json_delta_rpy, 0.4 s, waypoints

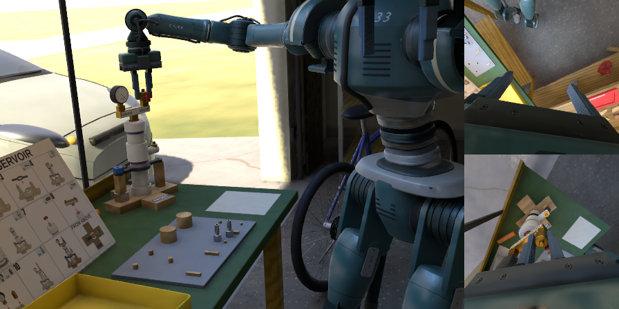R 360 -648 308, 0 0 -100, -100 7 0, 24. L 299 293 481, 0 0 -100, 0 100 0, 110. Base. Camera 932 961 579, -45 -85 -26, -88 48 -6

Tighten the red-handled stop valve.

{"right": {"position": {"x": 1.3, "y": -1.1, "z": 0.1}, "rotation": {"roll": 0.5, "pitch": 0.0, "yaw": 0.0}, "grip": 0.36}, "left": {"position": {"x": 0.8, "y": -1.1, "z": 0.3}, "rotation": {"roll": 0.1, "pitch": 0.0, "yaw": 0.0}}, "base": {"forward": 0.0, "left": -0.1, "turn_left": 0.0}}
